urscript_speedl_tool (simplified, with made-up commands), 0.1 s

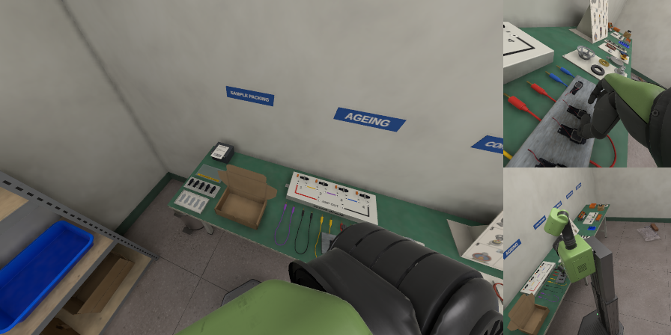R 467 835 185, 7 98 18, 98 -3 -21, 16, tips 17 25 106, 17 68 108, 7 44 74, -10 40 66. Base. Camera 857, 0 77 64, 100 0 0

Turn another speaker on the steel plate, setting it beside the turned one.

speedl(in_tool([0.008, -0.017, 0.029, 0.01, -0.01, 0.19]), a=5)
rq_move(213)
set_thumb([0.000, 0.000, 0.000])
set_index([0.000, 0.000, 0.000])
set_middle([0.000, 0.000, 0.000])
set_ring([0.000, 0.000, 0.000])
set_base([0.000, 0.000, 0.00])
